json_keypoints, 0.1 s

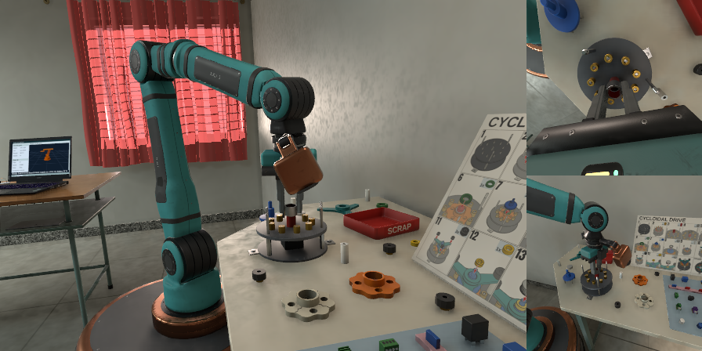R 410 -234 94, -2 6 -100, 100 4 -2, 26. Camera 491 -923 282, -19 97 -17, 98 18 -6
{"arm": {"points": [413.3, -241.5, 213.7, 387.5, -235.0, 94.5, 433.2, -233.2, 93.5]}}

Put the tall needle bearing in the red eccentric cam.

{"arm": {"points": [411.1, -235.8, 211.7, 399.1, -230.8, 92.0, 419.1, -230.0, 91.7]}}
